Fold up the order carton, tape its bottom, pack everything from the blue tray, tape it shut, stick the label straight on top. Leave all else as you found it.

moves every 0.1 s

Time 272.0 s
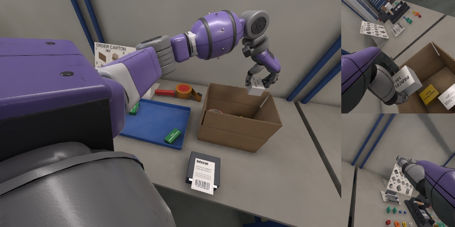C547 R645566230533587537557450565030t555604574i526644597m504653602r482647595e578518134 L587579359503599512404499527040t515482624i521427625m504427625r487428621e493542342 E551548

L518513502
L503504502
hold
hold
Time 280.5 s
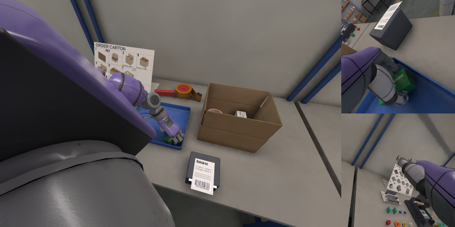C547 R644566230533587537557450565030t555604574i526644597m504653602r482647595e578517134 L501643339509599510424500565041t515482625i521425626m504426626r487425622e429546334 E551548

Lt500496500i500506500m500506500r500505500
Lt499500500i500506500m500501500r500505500
Lt500497499i500502499m500501499r500506500
Lt500491498i500503499m500502499
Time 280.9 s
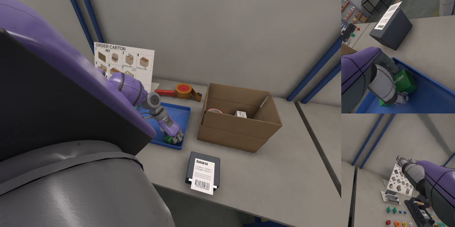C547 R644566230533587537557450565030t555604574i526644597m504653602r482647595e578517134 L501643339509599510424500565038t515483625i521430626m504429626r487431622e429546334 E551548

Lt501484497i500504498m500504498r500501500
Li500506499r500502499
L500498500i500507499m500504499
L500486500
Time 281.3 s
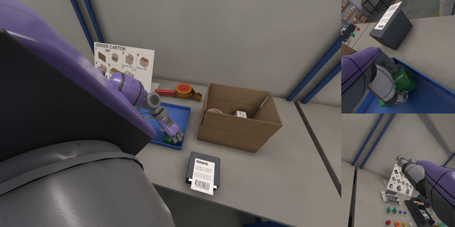C547 R644566230533587537557450565030t555604574i526644597m504653602r482647595e578517134 L500642339509599510424500565036t516480624i521429625m504430625r487431622e429546334 E551548

L501473501
L501466502r501502500
L501463506500499500500
L502460514500497500500
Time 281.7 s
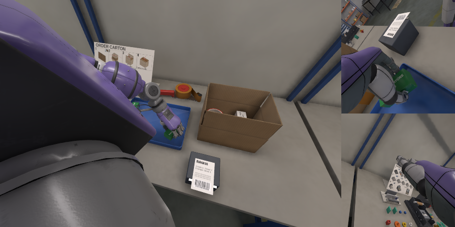C547 R644566230533587537557450565030t555604574i526644597m504653602r482647595e578517134 L501629341509599511424499564036t516480624i521430625m504430625r488430622e425537334 E551548

L503457521499496500500
L508455525500496500500
L513456525500495500500
L520457523500493500500
